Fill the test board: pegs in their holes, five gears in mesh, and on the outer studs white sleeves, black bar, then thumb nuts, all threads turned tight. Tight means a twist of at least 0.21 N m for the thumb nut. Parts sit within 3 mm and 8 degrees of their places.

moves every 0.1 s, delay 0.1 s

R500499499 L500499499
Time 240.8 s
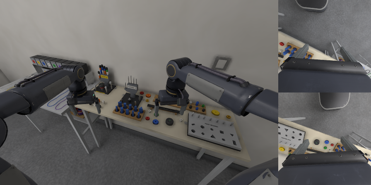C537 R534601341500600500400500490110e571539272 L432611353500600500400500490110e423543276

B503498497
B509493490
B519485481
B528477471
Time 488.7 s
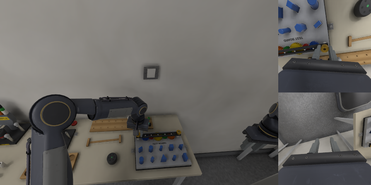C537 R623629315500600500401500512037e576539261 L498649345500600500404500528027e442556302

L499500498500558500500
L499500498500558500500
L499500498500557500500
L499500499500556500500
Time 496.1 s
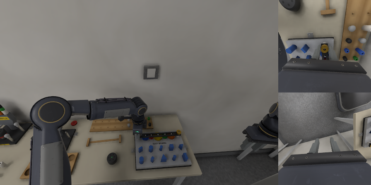C537 R623629315500600500401500512037e576539261 L498649345500600499509501600027e434564309

L499500499500520500500
L499500499500520500500
L499500499500520500500
L499500499500519500500e495507505
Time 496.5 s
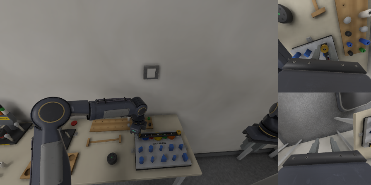C537 R623629315500600500401500512037e576539261 L498649345500600500538501593027e433566310

L499499499500495500500
hold
hold
hold
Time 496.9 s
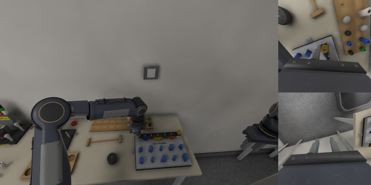C537 R623629315500600500401500512037e576539261 L498650345499600500537501593026e432567311

hold
L500499499500506499500
L500499499500513499500
L500499499500518499500
L500499499500517499500
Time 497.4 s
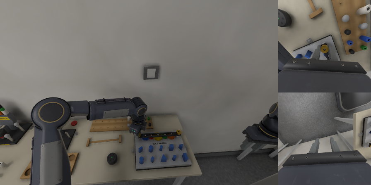C537 R623629315500600500401500512037e576539261 L498650345500600500547501588026e431568311

L500499499501511499500
hold
L499499499500503500500
hold
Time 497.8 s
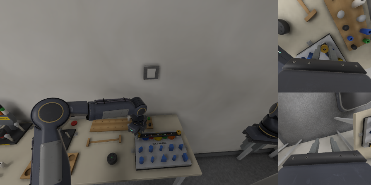C537 R623629315500600500401500512037e576539261 L498650345500600500557500582026e431568311

hold
L499499499500501500510
hold
hold
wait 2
